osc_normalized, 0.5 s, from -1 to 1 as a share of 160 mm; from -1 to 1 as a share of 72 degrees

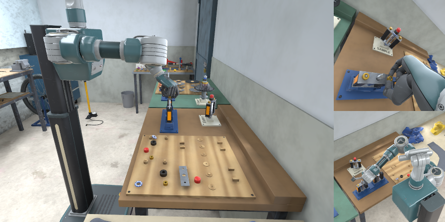R 449 117 104, 0 0 -100, 94 -34 0, 3, tips 18 33 106, 18 60 108, 6 44 63, -10 40 57, -22 41 52. Base. Camera 498 -869 440, -6 92 -38, 100 7 1

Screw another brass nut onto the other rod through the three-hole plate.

[0.012, 0.000, 0.004, 0.005, 0.002, 0.801, 0.87, -0.001, -0.001, -0.006, -0.007, 0.017, -0.001, 0.000, 0.001, 0.019, 0.002, -0.005, 0.014, 0.002, -0.004, 0.010, 0.000, 0.000, 0.000]
